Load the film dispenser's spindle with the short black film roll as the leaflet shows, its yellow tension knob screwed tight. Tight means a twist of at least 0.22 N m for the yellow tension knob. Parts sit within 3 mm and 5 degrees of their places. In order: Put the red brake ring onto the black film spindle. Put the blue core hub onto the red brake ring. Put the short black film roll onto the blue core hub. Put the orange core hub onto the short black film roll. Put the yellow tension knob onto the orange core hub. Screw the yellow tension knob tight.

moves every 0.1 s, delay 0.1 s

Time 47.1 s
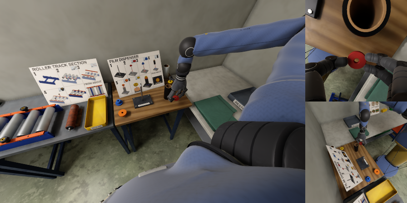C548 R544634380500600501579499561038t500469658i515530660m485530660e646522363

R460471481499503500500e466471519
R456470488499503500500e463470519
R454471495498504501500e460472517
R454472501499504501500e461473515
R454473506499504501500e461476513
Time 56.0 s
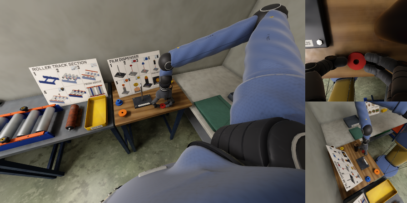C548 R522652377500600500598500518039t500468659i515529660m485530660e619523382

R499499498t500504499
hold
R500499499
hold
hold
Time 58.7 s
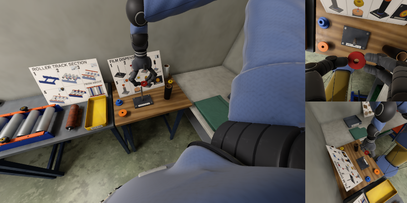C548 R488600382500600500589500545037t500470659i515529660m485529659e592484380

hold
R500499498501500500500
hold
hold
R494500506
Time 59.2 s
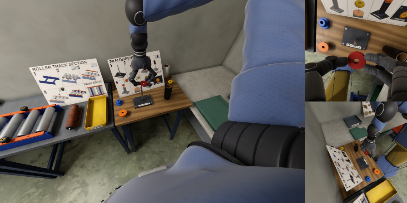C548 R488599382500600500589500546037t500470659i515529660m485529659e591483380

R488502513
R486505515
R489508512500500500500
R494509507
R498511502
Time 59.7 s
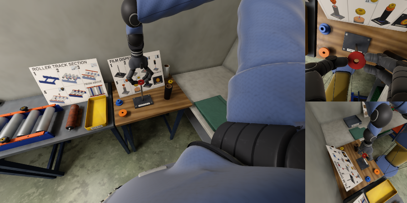C548 R483603388501600499589500546037t500470659i515529660m485529659e586485382

R499512499e499507504
R499513498e499507504
R499515498e499510505
R500519499e499513506
R500525499e498516508
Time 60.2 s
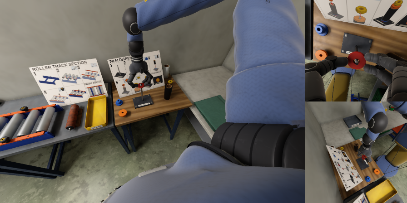C548 R482611389500600500589500546037t500470659i515529660m485529659e584488385

R500528498e497518509
R500521498505500502500e500513505
R499511498510500503500
R500503497514500504500
R500500497517500505500
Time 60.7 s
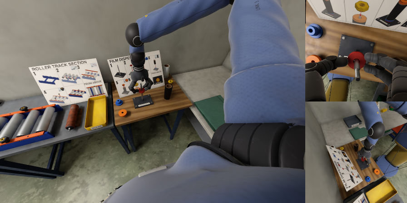C548 R482622389498600509589498546037t500470659i515528660m485530659e583494387

R500498497519500505500
R500498497519500504500
R499498498519500504500e487495502
R499499498519500505500
R500502498519500504500
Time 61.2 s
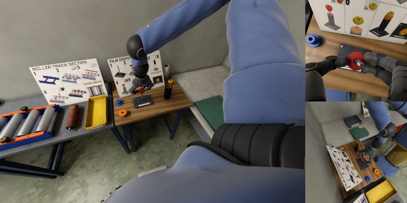C548 R482621389490590542589490544037t500470659i515527659m485530660e579492387

R501506498518500504500e458501505
R500510498518501504500
R500514498517501504500
R500520498513500503500e432510504
R500525498509500502500e431505498
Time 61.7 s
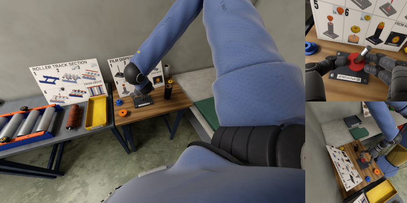C548 R482626390484572567591484539037t500469659i515526659m485530659e554492391

R500530498505500500500e436503495
R500533499e452511497
R500528499e474518503
R500521499m500496500e491520506
R500515499e498517506
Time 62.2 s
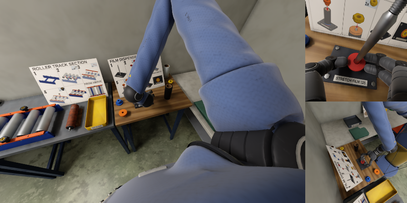C548 R483642390483568572591482538037t500470658i515526659m485531660e524496389

R500511499
R500505499t500504498
R500502499
hold
hold
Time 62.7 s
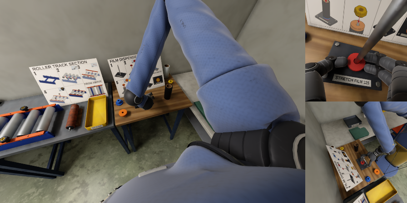C548 R483646389483568572591482538037t500469658i515526659m485530660e520501390

R500499498
hold
hold
hold
R500499499t500503499m500497499
Rt500501500m500499500
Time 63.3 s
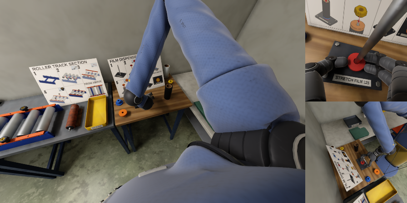C548 R483646389483568572591482538036t500470658i515526659m485531660e520501390

Rt500499500i500501500m500501500
Rt500497500i500503500m500503500
R500499499t500496500i500504500m500505500
Rt500496500i500505500m500505502
Rt500497500m500504503
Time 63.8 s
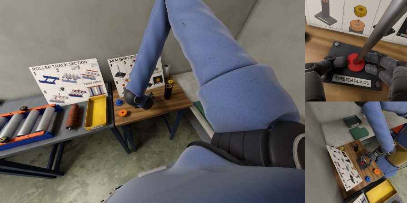C548 R483646390483568571591482538043t500466658i515529659m485534660e520501390

hold
Rm500502502
R500499499m500502501
hold
hold
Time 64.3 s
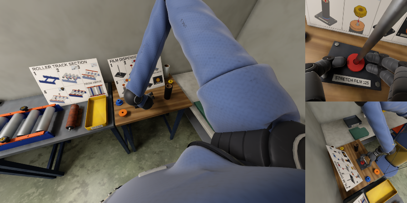C548 R483646390483568571591482538048t500464658i515532659m485536662e521501390

hold
R501496491
R502492483
R501489476i500502500m500499498
R497487473500499500500m500498497e463490484
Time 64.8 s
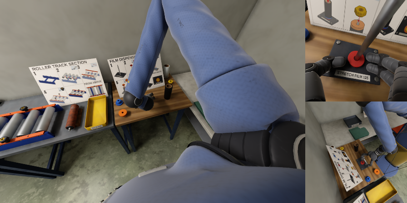C548 R483644385483568571591483538048t500464658i515532659m485537663e516500389

R485485476499496500500i500502501m500498498e471475479
R473483479498493499500e494469485
R464482481496491498500e519474494
R460483483495490498500e533481502
R456483486495489498500e544494512
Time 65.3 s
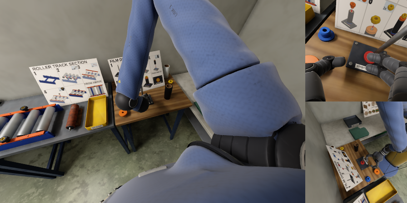C548 R472636374477571567586483549048t500464658i515534660m485535660e504488380

R454485489495488497500e549503518
R453489496495487497500
R453494502495486498500
R460500509495488498500
R470505515496490498500e541522519
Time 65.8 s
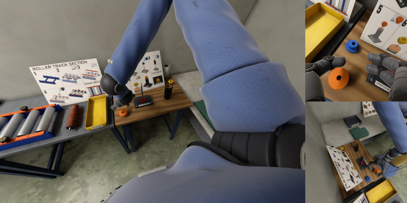C548 R447632372468577555572482567048t500464658i515534660m485535660e521487385

R479507515497493499500e532520515
R487506511498495500500e526517512
R494502506
hold
hold
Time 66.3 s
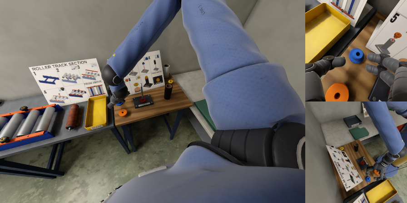C548 R439635378465580549565483574048t500464658i515534660m485535660e532494390

hold
R498505503
R495510508
R493515511e512530513
R492517513e516539516
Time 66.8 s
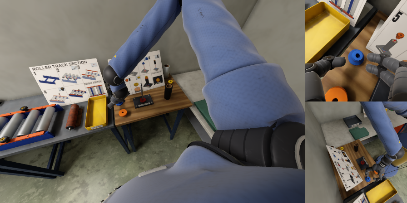C548 R438638381465580549565484574048t500464658i515534660m485535660e533497391

R493516511e515535514
R494513509501500501500e508522508
R494510506
R495508504
R497504501
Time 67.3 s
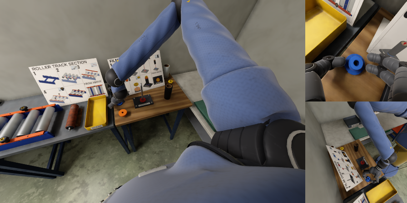C548 R435646386465580549566484574048t500464658i515534660m485535660e536510396

R499501500
hold
hold
Rt500504500i500496500m500496500
Rt500512500i500488500m500488500
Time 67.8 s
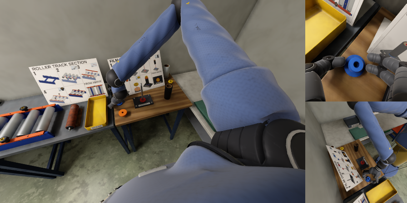C548 R435647387464580549566484574048t500464658i515534660m485535660e536512396

Ri500488500
Rt500508500i500492500
Rt500499499i500501499m500500499
Rt500501498i500502499m500498498
Rt500500498m500499498
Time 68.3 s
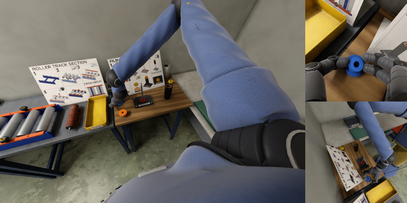C548 R435647387465580549565484574030t500473658i515524660m485527661e536512396

Rt500502500i500499500m500497499
Rt500502500
hold
hold
R500491498t500502499
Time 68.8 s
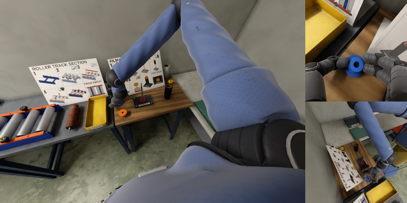C548 R435647387464580549566484574029t500473658i515524659m485526660e536512396

R501482498
R507477495500503500500
R515475490500507500500
R523472486500512499500t500502500i500499500m500496499e487469488
R529469484500515499500t500503500e483462484
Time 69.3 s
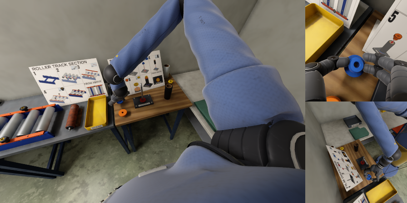C548 R439637384467580551570484569029t500474658i515524659m485527660e537505394

R532468482500516499500t500504499i500498499e482461481
R534468482501516499500m500495498
R534467484501517498500t500504498i500498499m500494498
R533466486500518498500t500505498
R532466490500518498500
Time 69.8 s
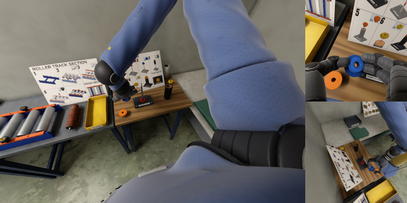C548 R457620376483580558587485547027t500475658i515521658m485527660e529484385

R531466494500518498500t500505498i500498500m500493498e503465479
R530465498500518498500m500492497
R529464502500517499500t500505498e521469482
R526467507500515499500e522463475
R522472509500512499500e515456466
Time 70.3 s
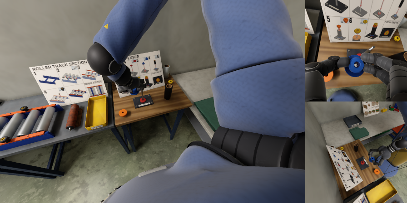C548 R474603375501580560597485518026t500475658i515520658m485526660e534465374

R514478508500509499500e509463468
R508484506500506499500e508479482
R504492504500504499500e506494494
Rt500503499i500502501m500494498
hold
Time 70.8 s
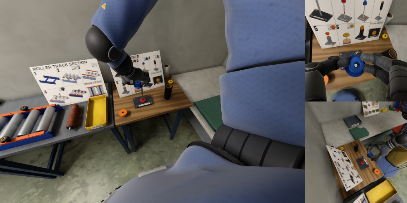C548 R480595380510580559598484506026t500475658i515519658m485527660e539450362

hold
hold
hold
R499499498
R499499498
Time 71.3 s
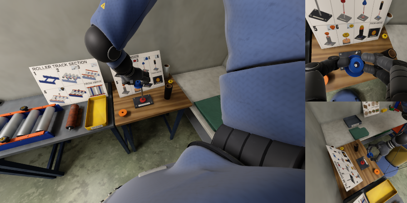C548 R480595379510580559598483506027t500475658i515521659m485527661e539450361

hold
hold
R502500507
R503501517
R505502525
R505502525
